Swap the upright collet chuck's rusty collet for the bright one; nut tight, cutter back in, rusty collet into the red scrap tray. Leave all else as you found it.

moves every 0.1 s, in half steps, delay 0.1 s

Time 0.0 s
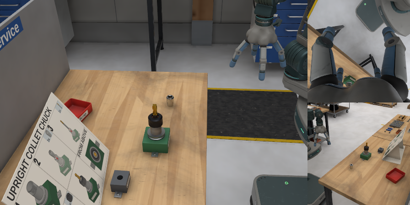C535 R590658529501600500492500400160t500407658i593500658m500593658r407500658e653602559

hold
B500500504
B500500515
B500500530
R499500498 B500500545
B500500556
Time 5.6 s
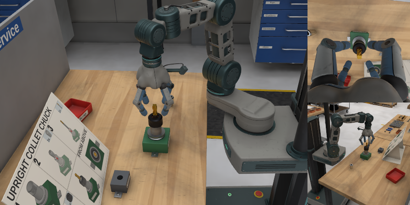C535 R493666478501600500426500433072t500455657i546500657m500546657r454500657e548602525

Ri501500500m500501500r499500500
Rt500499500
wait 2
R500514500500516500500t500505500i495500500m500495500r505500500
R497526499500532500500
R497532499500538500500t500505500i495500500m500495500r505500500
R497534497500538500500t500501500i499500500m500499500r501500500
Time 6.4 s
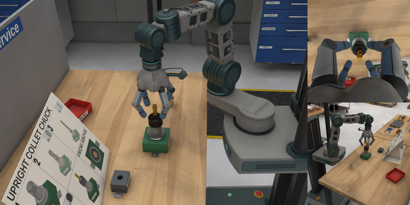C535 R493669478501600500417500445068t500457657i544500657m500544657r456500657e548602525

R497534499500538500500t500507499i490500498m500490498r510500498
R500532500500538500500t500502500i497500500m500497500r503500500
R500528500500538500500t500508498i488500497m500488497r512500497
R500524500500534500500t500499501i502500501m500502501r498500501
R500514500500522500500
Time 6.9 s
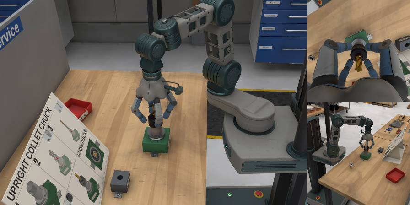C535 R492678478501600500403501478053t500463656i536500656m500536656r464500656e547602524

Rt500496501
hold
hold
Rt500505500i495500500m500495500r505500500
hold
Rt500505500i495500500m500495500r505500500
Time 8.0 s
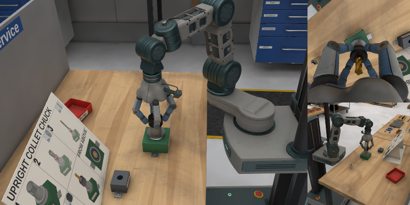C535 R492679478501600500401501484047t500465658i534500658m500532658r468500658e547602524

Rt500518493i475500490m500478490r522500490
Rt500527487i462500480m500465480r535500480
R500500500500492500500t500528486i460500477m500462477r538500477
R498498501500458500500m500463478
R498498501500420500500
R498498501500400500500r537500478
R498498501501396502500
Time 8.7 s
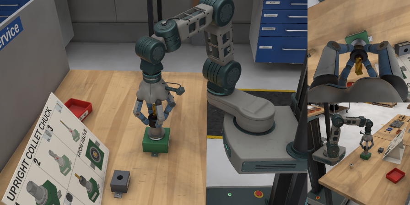C535 R492679478501600500410501456042t500468657i532500657m500530657r470500657e547602524

R500498500501396502500
R500498500501398502500
R499498503502398499500
R499498503503398501500
R499498503501398502500
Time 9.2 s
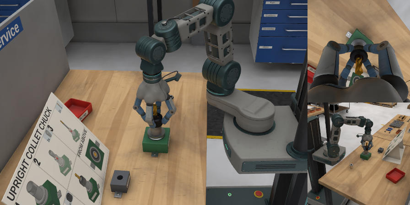C535 R492679477501600500484500401042t500468657i532500657m500530657r470500657e546602524

R499498503501398502500
R499498503503400501500
R499498503501400502500
R497498505501400502500
R497496505501398502500
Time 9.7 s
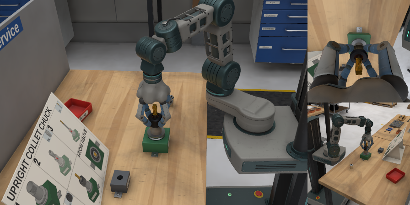C535 R493679477501600500571500430042t500468657i532500657m500530657r470500657e547602524

R497496505501398502500
R497494505501400502500
R495494504501400502500
R495492504501406502500
R495492504499442503500i461499478r537499478
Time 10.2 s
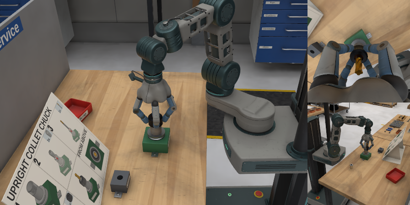C535 R493679477500600501599499517042t500468657i532500657m500530657r470500657e547602524

R495492504499480503500i461499478m501462477
hold
hold
R495494504499506503500t500520491i470499485m501470484r530499484
R495496504499508503500t500507498i489500496m500489496r511500496
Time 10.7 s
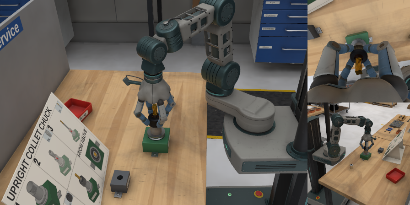C535 R493679478500600501590500543042t500468657i531500657m500530657r470500657e547602524

R495496504498512501500t500499500i501500500m500501500r499500500
R495498504500516500500t500497500i503500500m500503500r497500500
R494498502501536502500t500495500i505500500m500505500r496500500
R496500501500560500500t500492500i508500500m500508499r493500499
R498502501500584500500t500495500i506500500m500508499r493500499
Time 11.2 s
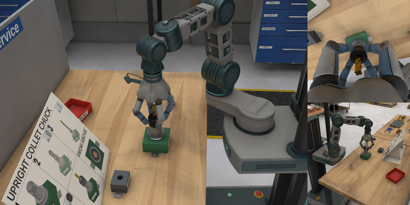C535 R492679478500600501596500528050t500465657i534500657m500534658r465500658e547602524

R500502500500600500500m500506500e499506503
R502500499500608500500m500502500r498500500
R503498501498610501500
R497500499498610501500m500499500
R500500500499608498500
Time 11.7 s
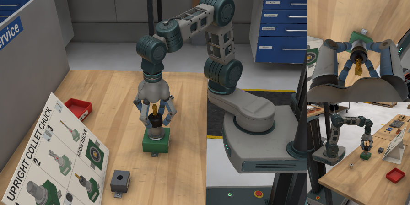C535 R492679478500600501581501442062t500460657i540500657m500541657r459500657e547602524

R501500502499608498500
R500500500500608500500
R499500498500608500500
R500500500497608499500
R500500500497610499500
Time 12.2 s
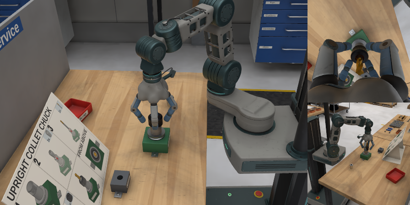C535 R492679478500600501494501400061t500460657i540500657m500540657r459500657e547602524

R501500502500610500500
R500500500500608500500
R500500500499608498500
R500498500497608499500
R500500500498610501500
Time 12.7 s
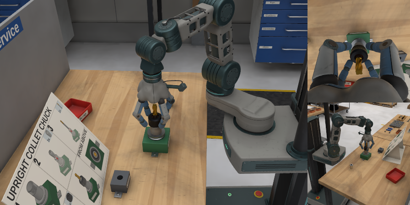C535 R492679478501600500412501453061t500460657i540500657m500540657r459500657e547602524

R500500500500610500500
R500500500499608498500e499506503
R500500500497608499500
R501500502498608501500
R500500500500608500500
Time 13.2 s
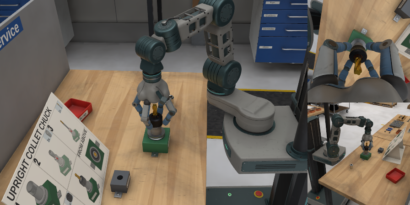C535 R492679478500600499414501550061t500460657i540500657m500540657r459500657e547602525

R499500498500608500500
R501498502500610500500
R500500500498610501500
R500500500498608501500
R500500500499600498500
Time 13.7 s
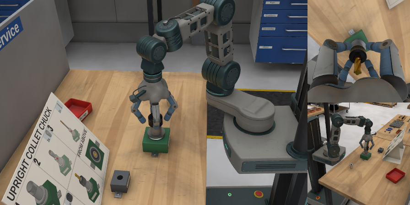C535 R492679478499600500498500600061t500460657i540500657m500540657r459500657e547602524

R500500500499564498500
hold
hold
hold
R500500500500500500500t500504500i496500500m500496500r504500500
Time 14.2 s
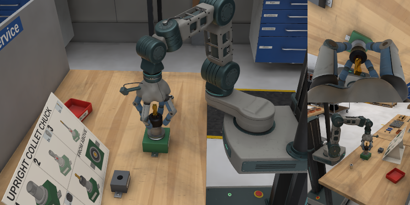C535 R492679478500600500544500590061t500460657i540500657m500540657r459500657e547602524

hold
Rt500504500i496500500m500496500
Rt500504500i496500500m500496500r504500500
Rt500504500i496500500m500496500r504500500
Rt500504500i496500500m500496500
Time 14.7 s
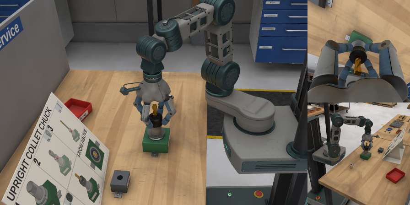C535 R492679478500600500544500590051t500466657i535500657m500536657r464500657e547602524

Rt500504500i496500500m500496500r499500500
Rt500499500i496500500m500496500
Ri496500500m500501500
Ri496500500
Rt500506498i493500497m500492497r508500498
Rt500517494i478500490m500476490r524500491
Rt500525489i465500480m500463481r537500482
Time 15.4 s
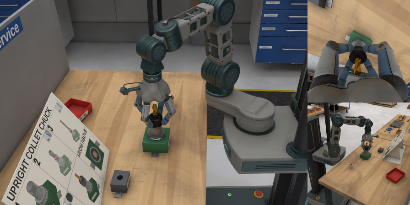C535 R492679478500600500544500590045t500468657i529500657m500532657r465500657e547602524

Rt500526487i463500477m500462478r538500479
R500498500500492500500i464500478
R500498500501456502500t500525488m500463479r537500480
R500496500501416502500
R500496500500396500500
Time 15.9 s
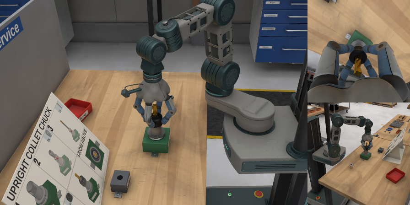C535 R492679478499600500524500597042t500469656i528500656m500531657r467500657e547602524

R500496500500392500500
R500494500501392502500
R502494499501394502500
R502494499500394500500
R500494500500392500500
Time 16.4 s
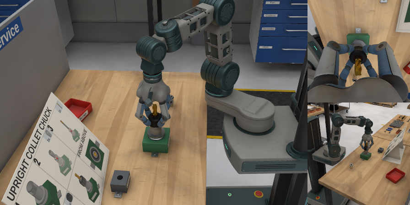C535 R492679477500600500431500573042t500469656i528500656m500531657r467500657e547602524

R500494500500392500500
R502494499500392500500
R500494500500394500500
R501494502501394502500
R501494502501392502500
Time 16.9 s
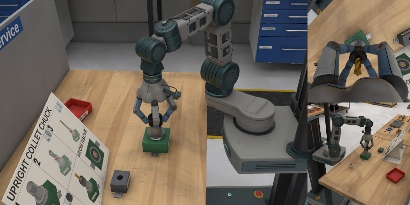C535 R493679477501600500402501481042t500469656i528500656m500531657r467500657e547602524

R501494502500392500500
R501494502500392500500
R501494502500394500500
R499494503501394502500
R499494503501392502500
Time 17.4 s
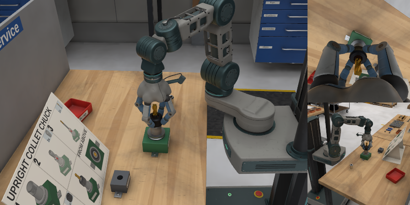C535 R493679477501600500463501407042t500469656i528500657m500531657r467500657e547602524

R499494503500392500500
R498494501500394500500m501462478
R498494501501394502500
R498494501501392502500
R498494501501392502500
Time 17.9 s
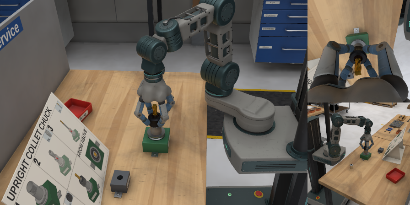C535 R493679478501600501558500418042t500469656i528500656m500531657r467500657e547602524

R498494501501392502500m501462478r537500479
R498492501501392502500m501462478
R498492501500392500500i464500479m501462478
R498492501500392500500m501462478
R500490500501400502500m501462478
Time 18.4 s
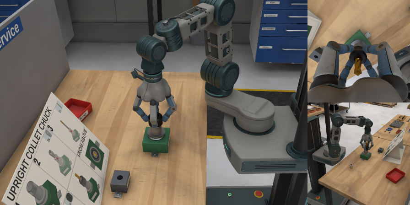C535 R493679478500600501600500505042t500469656i528500656m500531657r467500657e547602524

R500490500501438502500m501462478
Rm502462478
R502490499498496501500m502462478
Rm502462478
Rm502462478
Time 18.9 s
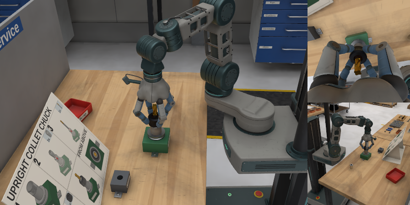C535 R493679478500600500591500542042t500469656i528500657m500531657r467500657e548601524

Rt500519492i472500485m501471485r529500486
R502492499500504500500t500507497i490500496m501489496r510500496
R501492497500508500500t500499500i501500500m500501500r499500500
R501494497500510500500t500497500i503500500m500503500r497500500
R501496497500514500500t500495500i505500500m500505500r495500500
R501500497500534500500t500493500i509500499m500507499r493500500
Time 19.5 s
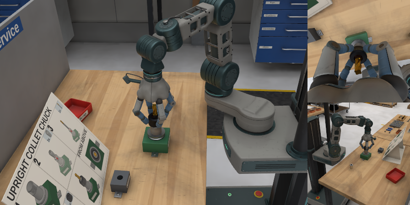C535 R493678478500600500593500538047t500467657i531500657m500533657r465500657e548601524

R502504499500558500500t500494501i510500500m500506500r496500501
R500502500500582500500i506500500
R500500500500600500500
R500500500499608498500
R501500502499608498500
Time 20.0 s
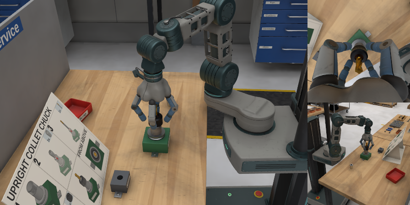C535 R493678477499600501598501479060t500460657i540500657m500540657r460500658e548601524

R501500502500608500500
R500500500500608500500
R500500500499610498500
R500500500499610498500
R500500500500608500500
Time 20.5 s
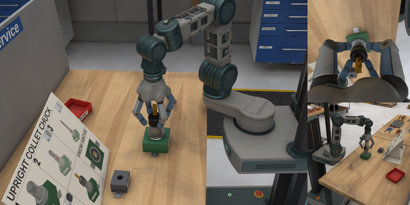C535 R493678478500600501533501406061t500460657i540500657m500540657r460500658e547601523

R500500500500608500500
R500500500498608501500
R500500500497608499500
R500500500499610498500
R500500500499610498500e497502505
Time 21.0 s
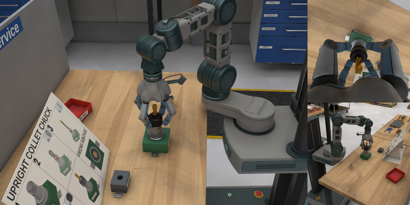C535 R493678478500600500438500422061t500460657i540500657m500540657r460500658e548601523

R500500500500608500500
R501498504498608501500
R499500498498608501500
R500500500499608498500
R500500500499608498500
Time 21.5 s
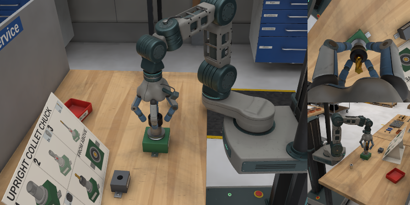C535 R493678478500600500401500512061t500460657i540500657m500540657r460500658e548601523

R500500500498610501500
R500500500500610500500
R501500502500608500500
R500500500500608500500
R500500500498608501500
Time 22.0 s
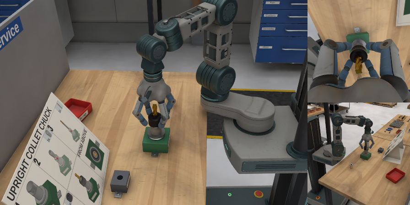C535 R493678478500600500458500591061t500460657i540500657m500540657r460500658e549601522

R500498500498610501500e501500502
R500498500500602500500
R500500500500564500500
hold
R500500500500502500500
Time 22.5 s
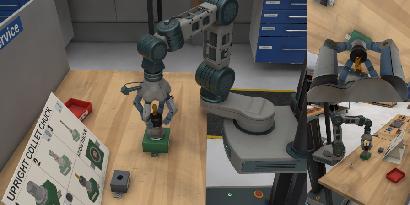C535 R493678478499600500544500590061t500460657i540500657m500540657r460500658e549601522

hold
Rt500505500i496500501m500496501r506500500
hold
Rt500505500i496500500m500496500r506500500
Rt500505500i495500500m500495500r506500500
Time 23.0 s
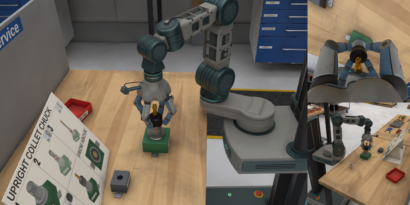C535 R493678478499600500545500589055t500464657i538500658m500538658r463500658e549601522

Rt500505500i494500500m500494500r506500500
Rt500505500r501500500
Rt500500499i495500500m500495500
Rt500505498i493500498m500492498r509500497
Rt500515493i478500490m500477490r526500489
Rt500525489i465500481m500465481r538500480
R500500500500492500500t500528486i461500477m500461476r541500475
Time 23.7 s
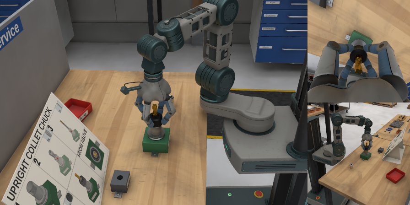C535 R493678478499600500544500590044t500468657i531500658m500532658r468500658e549601522

R500498500500456500500t500527487i462500478m500461477r541500476
R500498500500416500500t500526487
R500498500500396500500
R500498500500392500500
R500498500500392500500
